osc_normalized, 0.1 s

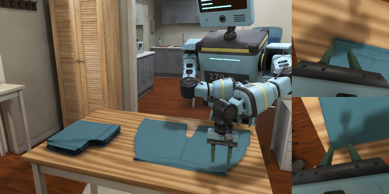R 176 150 52, -2 -1 -100, 33 -94 0, 46. L 619 192 58, 0 0 -100, 33 -94 0, 47. Base. Camera 1426 471 551, -75 -61 -28, -63 78 -1

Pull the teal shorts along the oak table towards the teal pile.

[0.000, 0.000, 0.000, 0.000, 0.000, 0.000, 0.15, 0.002, 0.000, -0.006, 0.007, 0.001, 0.007, 0.15, 0.000, 0.000, 0.000]
